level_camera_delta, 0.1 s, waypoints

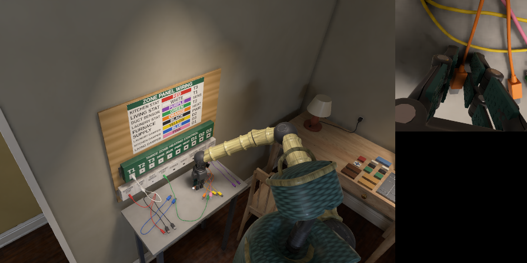R 68 1312 1096, -3 100 -1, 53 0 -85, 19. Camera 1332, 3 63 78, 100 -5 0

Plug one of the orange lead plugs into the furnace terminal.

R500500500501500500499
